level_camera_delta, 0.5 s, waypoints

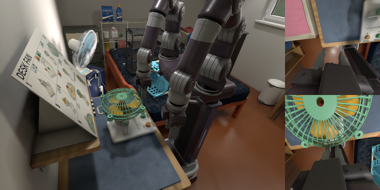R 28 502 698, 0 100 0, -38 0 93, 19. L 138 470 422, 1 100 1, -7 -1 100, 45. Base. Camera 754, 3 58 81, 100 -6 0

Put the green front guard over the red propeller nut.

R501509501500500500481 L500500500 B500500500
